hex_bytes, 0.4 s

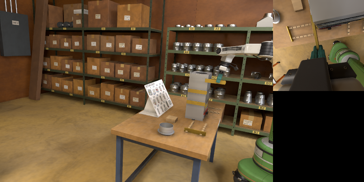R 654 248 1538, -19 98 10, 47 0 88, 6. Base. Camera 604, 1 22 97, 100 -4 0

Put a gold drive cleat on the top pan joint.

9BD80585E800800800FF3800800800
